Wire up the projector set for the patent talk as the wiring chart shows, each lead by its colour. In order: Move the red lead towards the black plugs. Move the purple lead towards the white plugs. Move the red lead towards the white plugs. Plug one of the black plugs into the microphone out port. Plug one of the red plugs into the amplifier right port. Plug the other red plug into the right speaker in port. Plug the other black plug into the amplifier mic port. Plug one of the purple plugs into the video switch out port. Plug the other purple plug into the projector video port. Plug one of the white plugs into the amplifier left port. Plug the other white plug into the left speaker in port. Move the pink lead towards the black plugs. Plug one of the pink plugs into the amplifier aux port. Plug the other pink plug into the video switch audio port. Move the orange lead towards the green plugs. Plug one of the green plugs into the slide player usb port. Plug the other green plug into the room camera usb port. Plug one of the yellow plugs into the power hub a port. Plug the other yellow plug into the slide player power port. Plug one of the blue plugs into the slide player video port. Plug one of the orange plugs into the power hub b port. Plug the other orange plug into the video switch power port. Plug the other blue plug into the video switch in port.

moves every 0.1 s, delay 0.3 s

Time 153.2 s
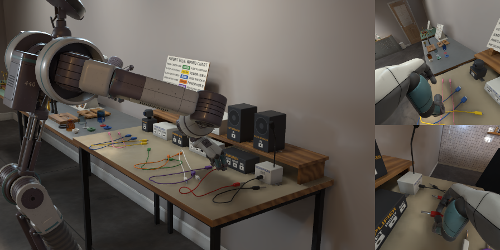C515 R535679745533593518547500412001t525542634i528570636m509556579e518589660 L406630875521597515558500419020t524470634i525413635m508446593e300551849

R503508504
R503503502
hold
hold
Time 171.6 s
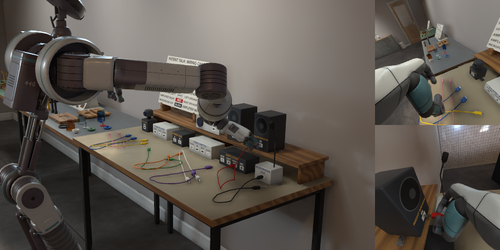C515 R576659758558575531546500411000t523542633i527570637m509555579e521568668 L406630875521597515558500419020t524470634i525413635m508446593e300551849

R505500504
R506500505
R507500506
R507500505
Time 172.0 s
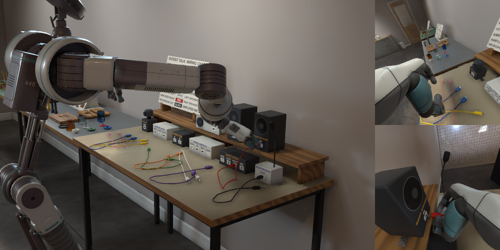C515 R577659758558576530545500411000t522542633i527570637m509555579e521569669 L406630875521597515558500419020t524470634i525413635m508446593e300551849

R506500505
R507500506
R508501506
R509501506
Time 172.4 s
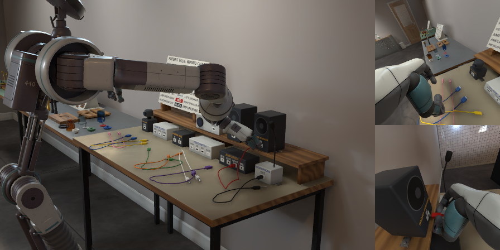C515 R579659760558576530545500411000t521543633i527571637m509555579e520569670 L406630875521597515558500419020t524470634i525413635m508446593e300551849

R508501506
R507500506
R506500505t508527484i507472479
R507501505500501500500
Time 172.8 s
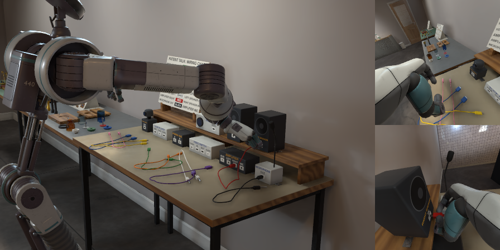C515 R580659761559575530545500411000t520543633i527571637m509555579e520569672 L406630875521597515558500419020t524470634i525413635m508446593e300551849

R508501505
R508501506
hold
hold
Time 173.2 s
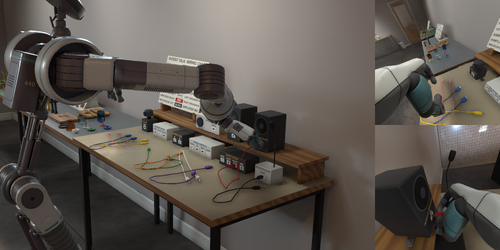C515 R581659762559575529544500410000t520543633i527571637m509555579e520570673 L406630875521597515558500419020t524470634i525413635m508446593e300551849

R502500502
R500500500
hold
hold
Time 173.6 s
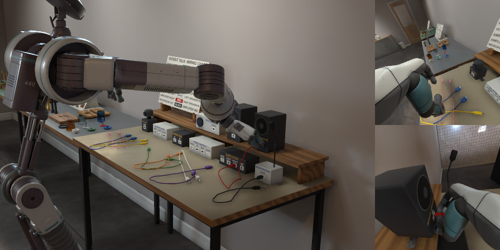C515 R582659762559575529544500410000t520543633i527571637m509555579e520570674 L406630875521597515558500419020t524470634i525413635m508446593e300551849

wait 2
R501500502
R503500503
R505500504
R507501504
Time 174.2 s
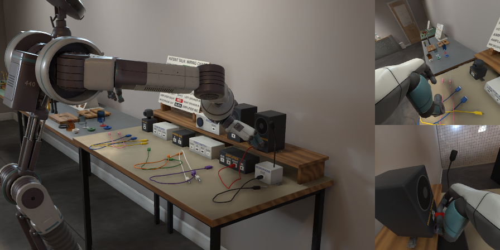C515 R582659762559575529544500410000t520543633i527571637m509555579e520570673 L406630875521597515558500419020t524470634i525413635m508446593e300551849

R507501505t509527485
R507500506
R508500506
R509500505t508527484
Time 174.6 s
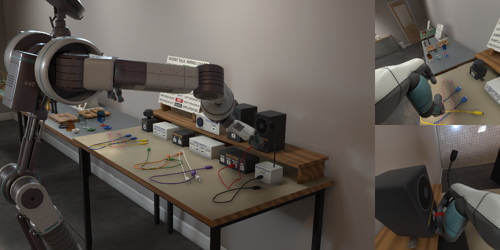C515 R583659763559575529544500410000t520543633i527571637m509555579e520570674 L406630875521597515558500419020t524470634i525413635m508446593e300551849

R510500506
R511500507
hold
R510501507
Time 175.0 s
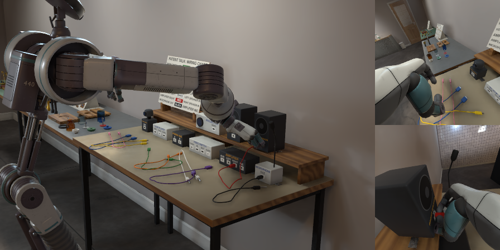C515 R583659763559575529544500410000t519543632i527571637m509555579e519570675 L406630875521597515558500419020t524470634i525413635m508446593e300551849

R508501506
R506501504
hold
R506501504
hold
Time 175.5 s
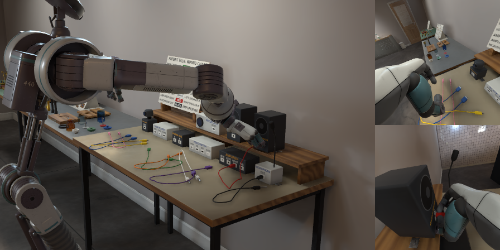C515 R583659763559575529544500410000t518543632i527571637m509555579e519570675 L406630875521597515558500419020t524470634i525413635m508446593e300551849

hold
hold
R501502501500500500500
hold
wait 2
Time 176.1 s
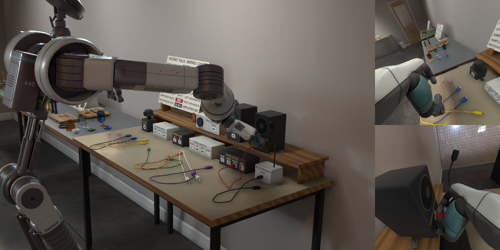C515 R583659763559575529544500410000t518543632i527571637m509555579e520570675 L406630875521597515558500419020t524470634i525413635m508446593e300551849

R500500500500500500500
hold
hold
hold
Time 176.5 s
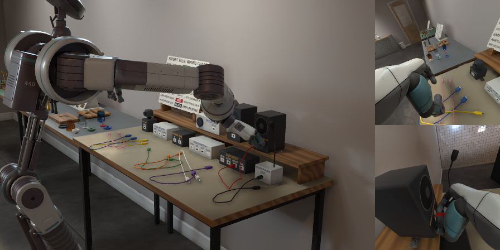C515 R583659763559575529544500410000t519543632i527571637m509555579e520570674 L406630875521597515558500419020t524470634i525413635m508446593e300551849

hold
R500500500
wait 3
Rt506521489i505478485
R503500502t502507497i501492496
R506500504500500501500t500499500i500501500
R506500505
Rt501499500i500501500
